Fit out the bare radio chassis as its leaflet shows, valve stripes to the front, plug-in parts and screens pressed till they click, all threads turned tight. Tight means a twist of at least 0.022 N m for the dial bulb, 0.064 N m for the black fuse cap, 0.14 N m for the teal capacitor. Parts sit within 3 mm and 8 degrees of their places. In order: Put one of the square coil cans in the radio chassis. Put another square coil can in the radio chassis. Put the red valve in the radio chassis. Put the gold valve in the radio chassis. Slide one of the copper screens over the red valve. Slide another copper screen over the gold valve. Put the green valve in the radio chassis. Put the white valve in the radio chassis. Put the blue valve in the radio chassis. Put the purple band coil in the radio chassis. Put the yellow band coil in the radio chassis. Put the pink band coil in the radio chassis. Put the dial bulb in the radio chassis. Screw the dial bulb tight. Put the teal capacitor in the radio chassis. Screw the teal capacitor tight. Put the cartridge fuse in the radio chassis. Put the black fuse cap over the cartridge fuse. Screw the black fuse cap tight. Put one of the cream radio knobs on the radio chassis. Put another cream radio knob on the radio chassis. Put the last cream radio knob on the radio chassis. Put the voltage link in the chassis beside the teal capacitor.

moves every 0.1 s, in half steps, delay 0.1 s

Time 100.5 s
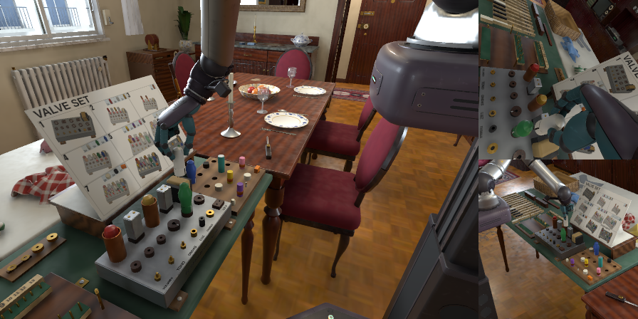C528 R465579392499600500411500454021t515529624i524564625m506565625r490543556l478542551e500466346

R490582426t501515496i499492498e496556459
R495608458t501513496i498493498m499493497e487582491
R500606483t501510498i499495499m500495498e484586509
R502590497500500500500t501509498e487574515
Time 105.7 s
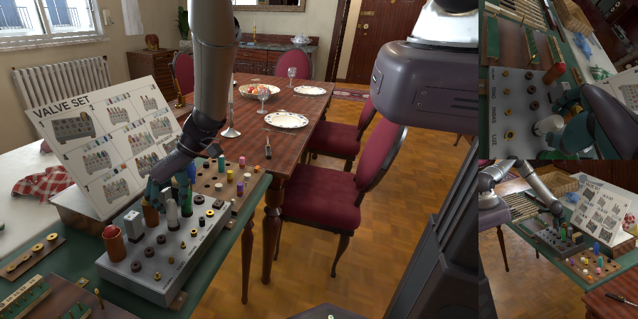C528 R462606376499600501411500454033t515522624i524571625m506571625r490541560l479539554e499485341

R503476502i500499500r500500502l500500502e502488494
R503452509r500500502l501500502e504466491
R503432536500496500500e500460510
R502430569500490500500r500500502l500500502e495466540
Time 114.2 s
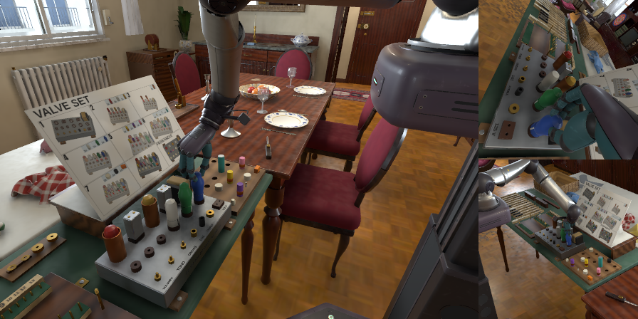C528 R474602404497600500432497427016t514531623i524561625m506563625r490543556l478542551e497491364

hold
hold
Rt503525491i497488496m499488495
R503496499t503524492i497489496
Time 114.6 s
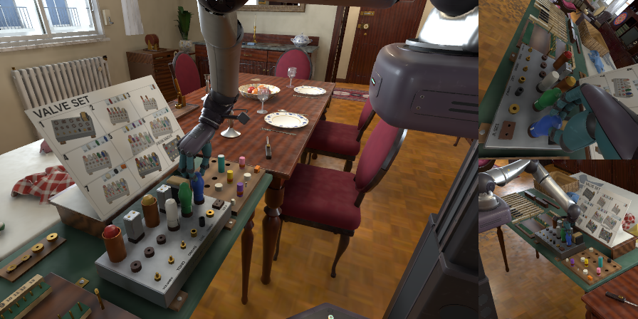C528 R474602404497600500432498427015t514531624i525560625m506562625r490543556l478542551e497490363

Rt503522492m500489495
Rt503520494i498490497m500490496
R502498501500504500500t503517494i498491497m500491496
R503500499500514500500t503516495
R503502499500518500500t503515496i498492498m500492497
Rt503515495i498492497
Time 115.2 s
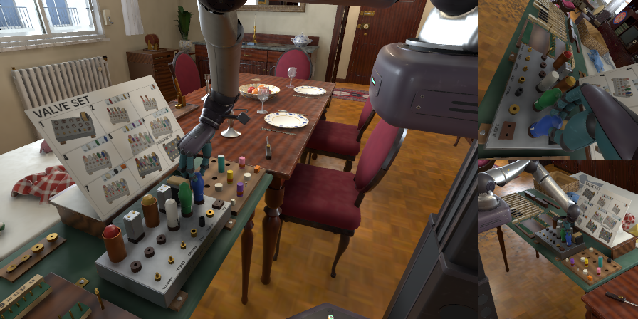C528 R474602404497600500430498429016t514531624i524561625m505563625r490543556l478542551e497490363

Rt503517495i498491497
Rt503516495
Rt504518494m500491496
Rt504519494i499490497m500490496
R503502502t503515496i499493498m500493497
Rt501505499i499498499m500497499
Rt500499500i499501500m500501500
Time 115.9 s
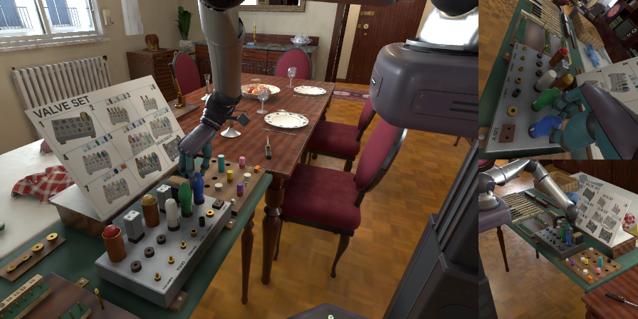C528 R474602403497600500426498433016t514531624i524561625m506563625r490543556l478542551e497489363

Rt500497500i500503500m500503500
Rt500496500i500504500m500504500
hold
Ri500503500m500502500r500499502l500499501
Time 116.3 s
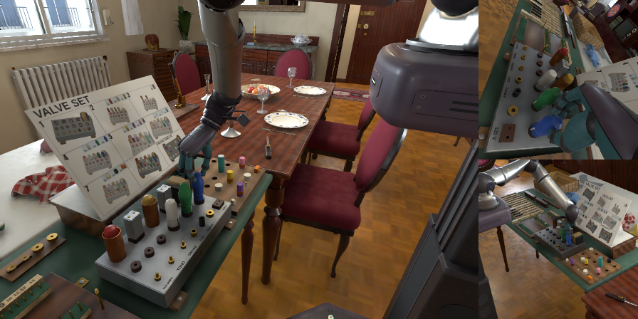C528 R474602404498600500426498433022t513528624i524564625m505566625r490543556l478542551e497489363

Rt501499500i500502500r500500504l501497503
R503496499i500502500m501501500r500499504l501498505
R502480501t501500500
R507460504500502500500t501500500r500497504l500500502
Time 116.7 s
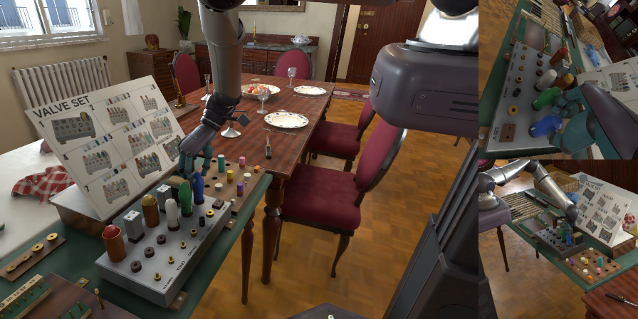C528 R474602404498600500426498433027t514526624i524567625m506568625r490542560l479539554e497489363

R524444518500510500500r500498504l500500502
R545442533500522500500e501460506
R569466552500538500500r500500502l501500502e502476526
R584496564498550499500r500500502e502494543
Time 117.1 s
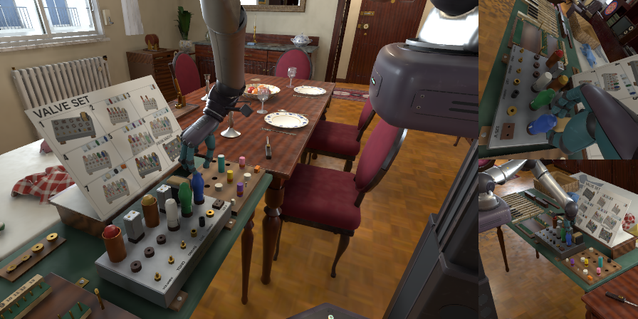C528 R477595406498600500423498436027t515526624i524568625m506568625r490540564l478539557e497484363

R594528571499556497500l500500502e506518559
R594546571499556497500e507532568
R588560567499552497500l500500501
R581570559499548497500
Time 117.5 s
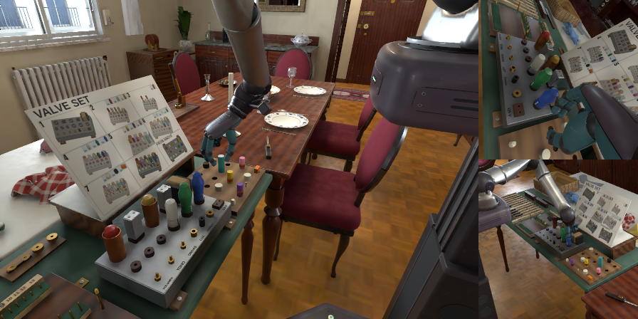C528 R491597417499600500408499462027t515526624i524568625m506568625r490540566l478539559e497485371

R568588549499538497500e516572559
R552594538500526500500
R533586522500514500500
R517570511
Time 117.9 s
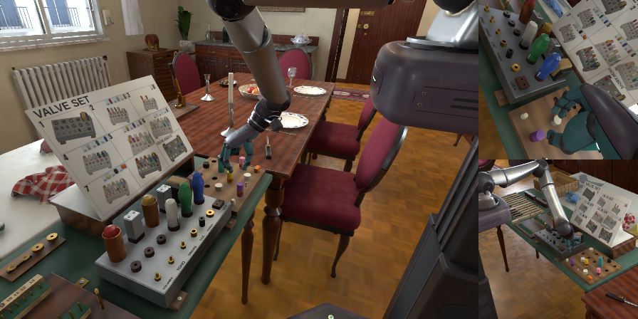C528 R502610426500600500401500484027t515526624i524568625m506568625r490540566l478539559e500495382

R508544503
hold
R502506501
hold
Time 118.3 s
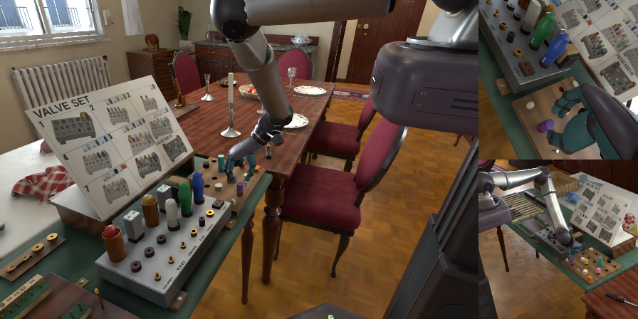C528 R504620427500600500401500487027t515526624i524568625m506568625r490540566l478539559e502502385

hold
R503512499
R503526499
R503534499
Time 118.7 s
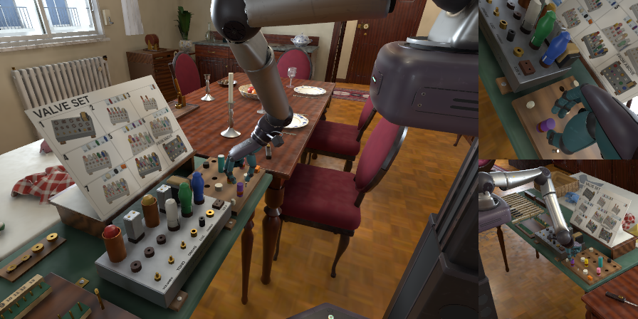C528 R505621427500600500401500487027t515526624i524568625m506568625r490540566l478539559e502503385

R500532500
R501522498
hold
hold
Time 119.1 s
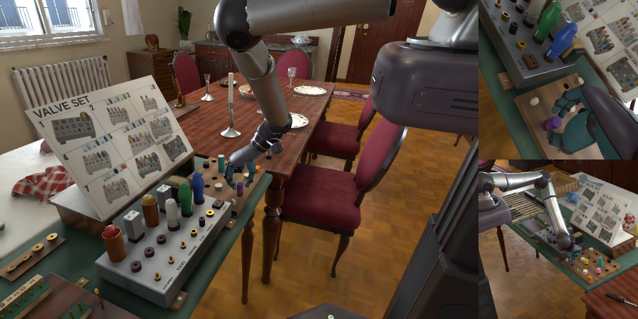C528 R504625427500600500401500487027t515526624i524568625m506568625r490540566l478539559e503507387

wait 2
Rt500504500i500495500m500495500
hold
Rt500504500i500495500m500495500
Rt500503500i500496500m500496500
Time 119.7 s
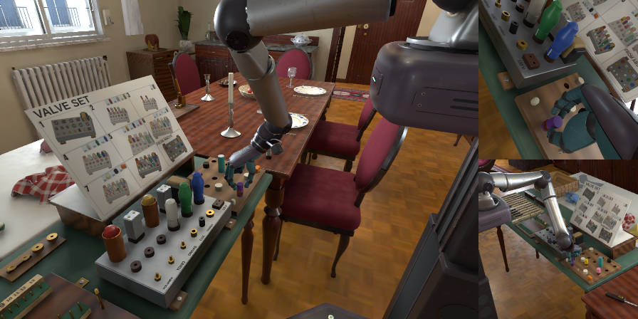C528 R504626427500600500401500487023t515528624i524565625m506566626r490540566l478539559e503507387

Rt500503500
Rt501505498i499497499m500496498r500500499
Rt501512496i499495498m499494497r500500497l501500498
Rt502517494i499493497m499492496
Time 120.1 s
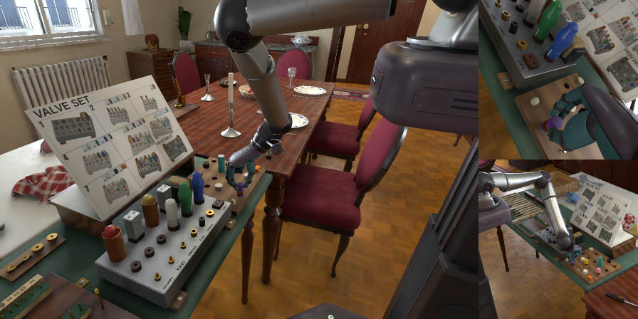C528 R504626427500600500401500487016t515531624i524561625m507562626r490540566l478539559e503507387

R502490501t501516495r500500497l501501497
R502474501t501513496i499494498m500493497r500500497
R501448498t500512497r500500497l501500498e487462484
R497422493r500500497l500500498e482444476
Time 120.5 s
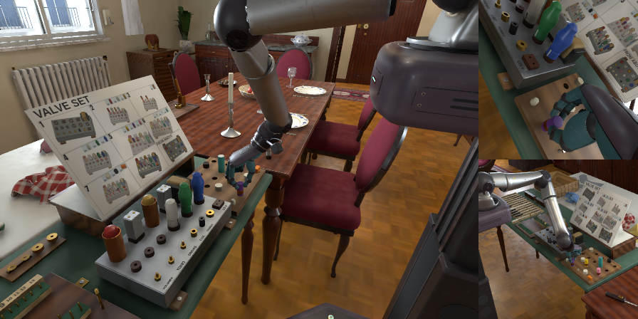C528 R504625427500600500401500487013t516532623i524560625m506561625r490540562l479540556e503506386

R487402477l500500498e476422457
R470392458r500501497l500500498e474404442
R454400433t501514495i499494498m500492497l500501498e473402422
R440416414t501517495i499493498m500491497r500501498l500501498e480402404
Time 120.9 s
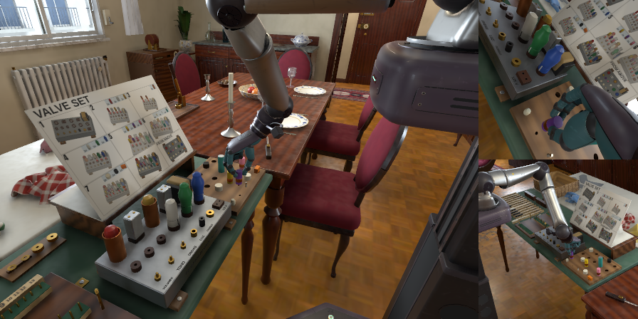C528 R502611424500600500401500487013t515532624i524560625m506561625r490540559l479540554e499495381

R431436398t500514495i499494498m500492497e487414395
R424450391t500513496r500501499l500501499e495424393
R422460387t500511497m499493497e502430393
R422464387i499495499r499501499l500501499e510438396
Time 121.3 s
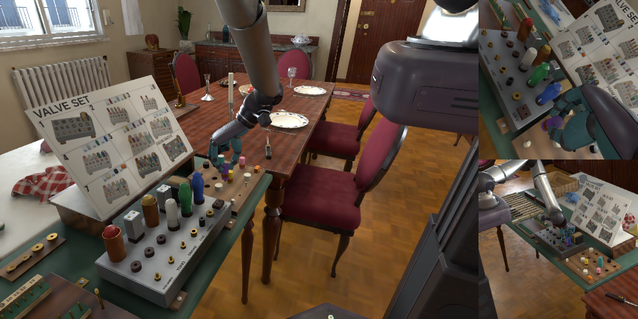C528 R492598409500600500401500487013t515533624i524560625m507561625r490541557l478541552e497480364

R420466386r499501499
R423466385
R421466384r500501500
R422466387t500510497e529444421
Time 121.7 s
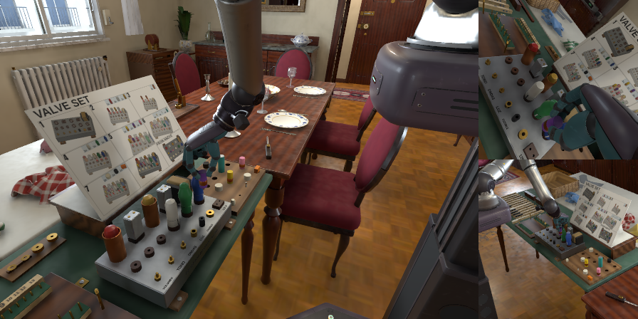C528 R478593390500600500401500487013t515532624i524560625m506561625r490542556l478542551e499469348

R420468386i499496498m500494497e531456422
R420474386t500509497
R424494388m500495498
R426522395t500511497m500494498
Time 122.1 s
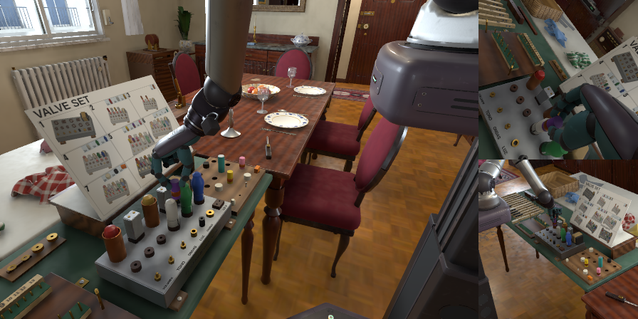C528 R465588371500600500401500487013t515532624i524560625m506561625r490543556l478542551e504461335

R440556414t500512496i499495499
R460588441t500513496m500493497e491588463
R481598470t500515495i499493498m500491496e487598477
R496588488t500517494i499492497m500490496e490592483
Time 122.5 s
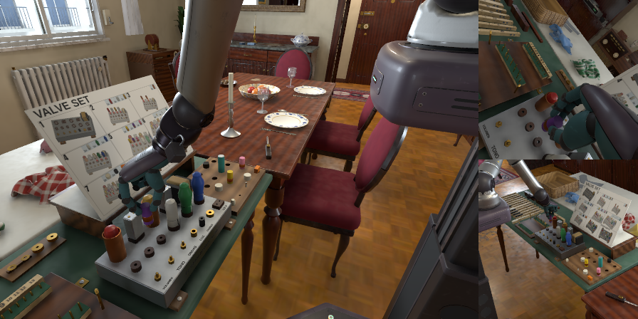C528 R454595356500600500401500487013t515533624i524560625m506561625r490543556l478542551e505466328

R502560497t501519494i498491497m500489496e494562491
R503532499e497538493
Rt500512497i499495499m500492497e498516499
Rt500511497m500493497
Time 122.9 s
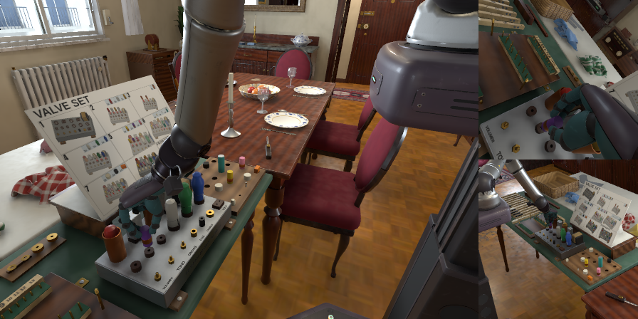C528 R453607354500600500401500487013t514533624i523560625m506561626r490543556l478542551e504478326

Rt500509497i499496499m500494497
Rt500508498i499497499m500495498
Rt500506498i499498499m500496498
hold
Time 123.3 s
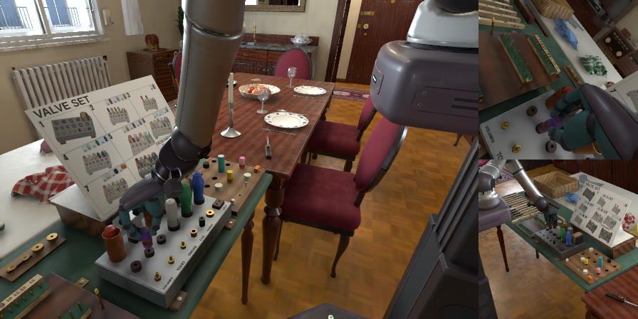C528 R453608354500600500401500487014t514532624i523560625m506561625r490543556l478542551e504479326

R503500502i500498499l501500501
R503504502499500502500t501509498i500497499m500495498
R503508502496500502500t501512496i499495498m499493497
R502510501t501513496m499492497
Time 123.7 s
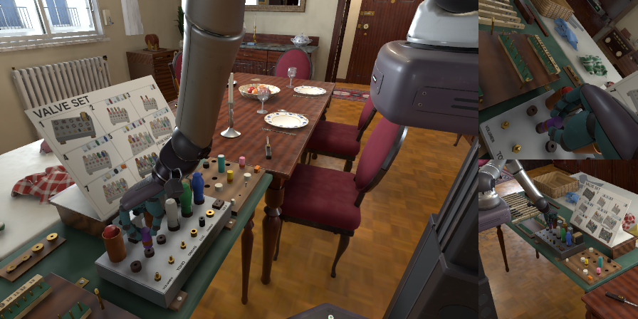C528 R453608354500600500401500487014t514532624i524560625m507562625r490543556l478542551e504479326

R502510501l500500499
R502512501500500500500
R502510501
hold
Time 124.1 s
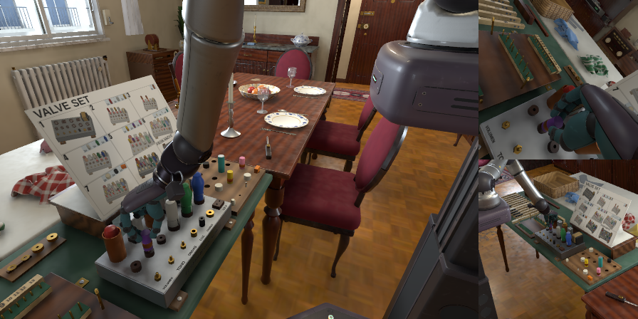C528 R453610354499600499401499487013t514532624i523560625m506561625r490543556l478542551e503481327

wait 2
R504498501
hold
Rt501516495i499493498m500491496
R502500501t502523491i499490496m500487494
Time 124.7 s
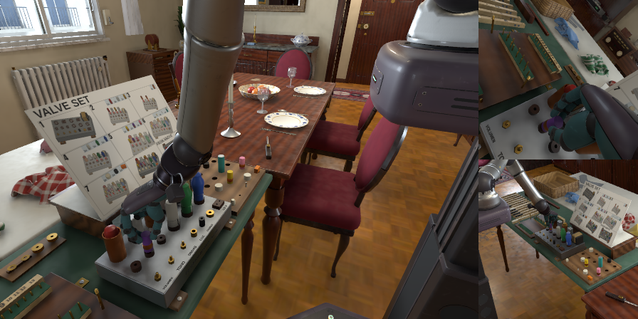C528 R453611354500600499401499487013t514532624i523560625m506561625r490543556l478542551e503482327

R502502501t502524491i498489496
R502506501
R504510501t502523491i498490497
R504512501t502522492
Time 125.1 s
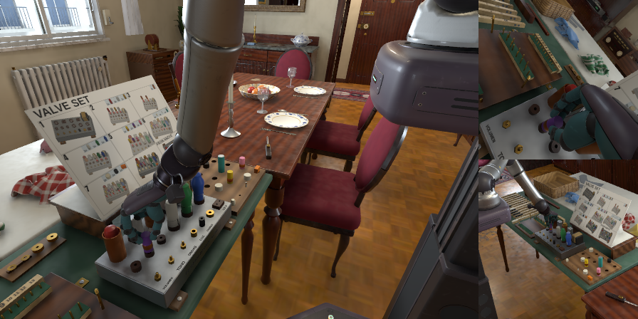C528 R453611354499600499401499487012t514533624i523559624m507561625r490543556l478542551e503482327

R504512501t502521492i498491497
R503516502t502522491i498490496
R505520503t502524491m499486494
Rt503526490i498489496
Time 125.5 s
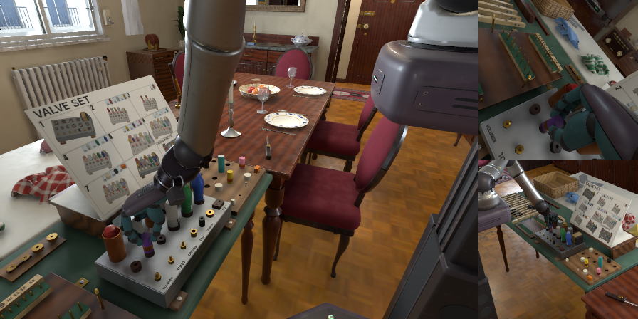C528 R453612354499600499401499487012t514533623i524559625m507561625r490543556l478542551e503483327

Rt504528489i498488496m499486494
R504508501t504528488i497487495m499485493
R503500502
R503494502
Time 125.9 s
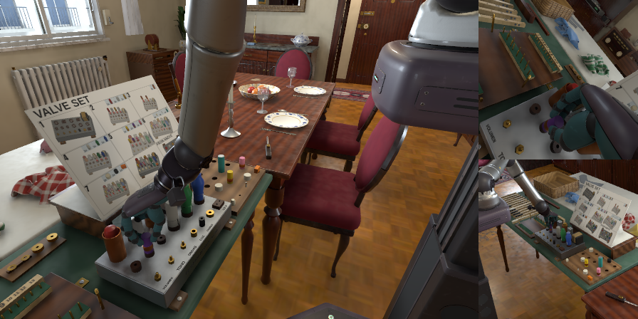C528 R453612354499600499401499487011t515533623i524558624m506561625r490543556l478542551e503484327

R503492502
R503492502t504527489i498488495m500486494
Rt503523491i499490496m500487495
hold
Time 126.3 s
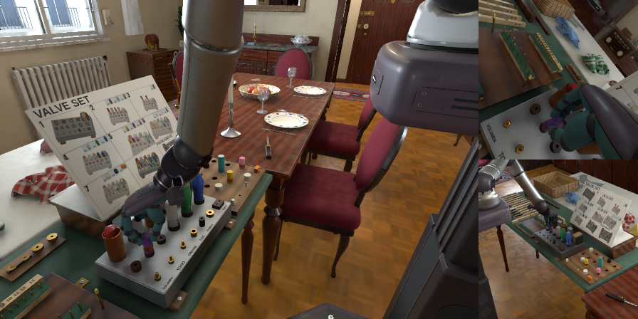C528 R453612354500600499401499487012t515533623i523559625m506561625r490543556l478542551e503483328

Rm499487494
R502494501t502520493i498491497m499488495
Rt502519494i498492497m499489495
Rt501510498i499496499m500494498
R502494501t500500499i500499500m501500500
Rt500498499i500502500m500502500
Rt500497499i500504499m500504499
Rt500495500i500506500m500506500r500499502l500499501
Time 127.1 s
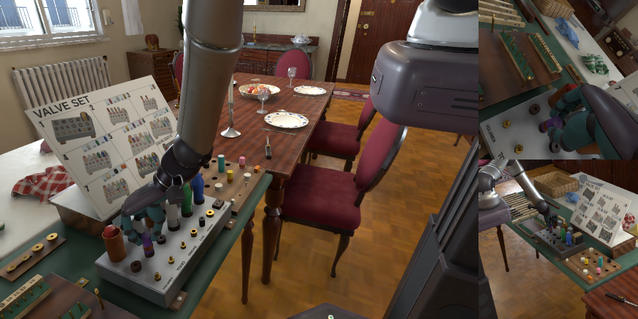C528 R453611354499600499401499487016t515530624i525560625m506563626r490543556l478542551e503482328

Ri500506501m500504500r500498504l501497503
Rt500498501r500499503l501498505
Rr500499506
R503486502l500500502
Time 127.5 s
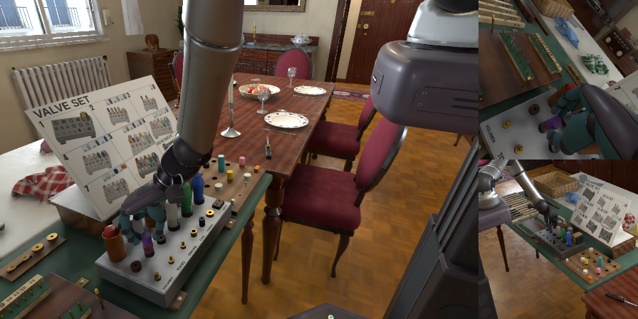C528 R453611354499600499401499487026t515526624i524567626m506568625r490541559l479539554e503482328

R505464503i499500500r500499505l500500503
R509436516r500500502e505442503
R518412534r500500502e507422512
R532410563l500500502e504422527
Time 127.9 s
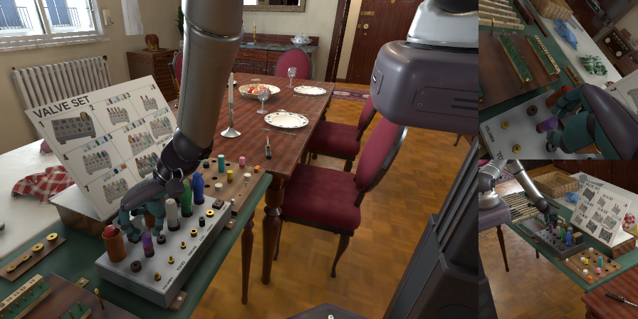C528 R453607355499600499401499487026t515526624i524567626m506568625r490540565l478539558e503478328

R545424591e495440550
R555452615e487466561
R560476625
R562492629l501500500
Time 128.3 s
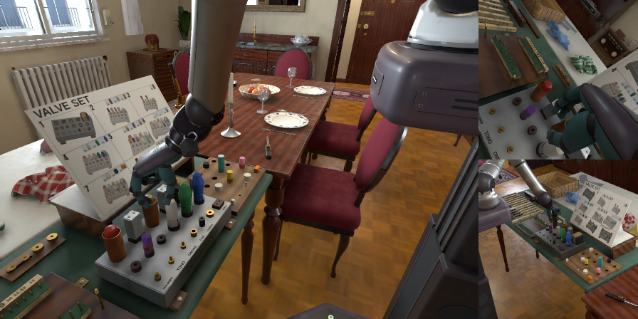C528 R459594367499600499401499487026t515526624i523567626m506568625r490540566l478539559e503467334

R564500630
R566502631e480526590
R566502631e484530588
R566504631501500498500e488534586
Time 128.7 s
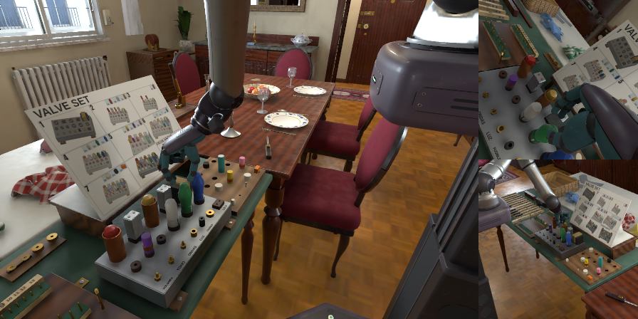C528 R469593389499600499401499487026t515526624i523567626m506568625r490540566l479539559e499469348

R564504630
R564504630
R563502632502500501500
R563506632e509538608
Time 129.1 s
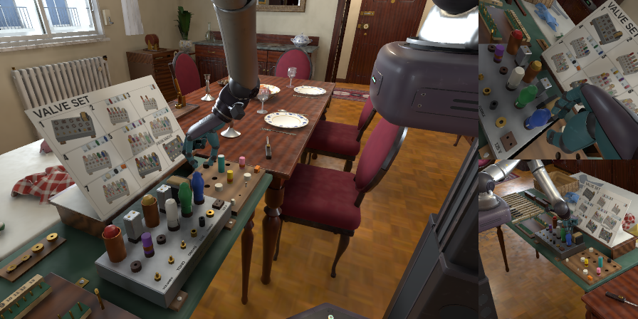C528 R479594410500600499401500487026t515526624i523567626m506568625r490540566l479539559e498474364

R564510630e515546607
R562526626e520556603
R559548617e525570602
R549576596e531586593
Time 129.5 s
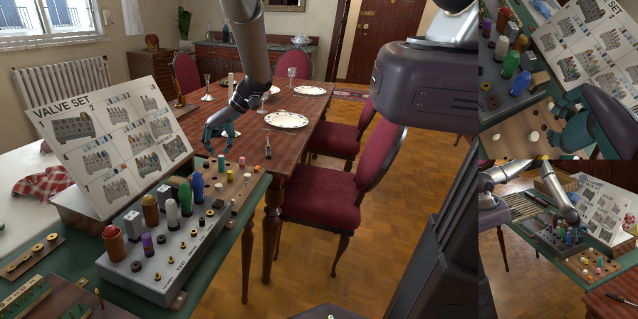C528 R489596432499600500401499487026t515526624i523567626m506568625r490540566l479539559e499481381

R534600567e532594575
R522608539e528594548
R510600517e525582531
R504572505
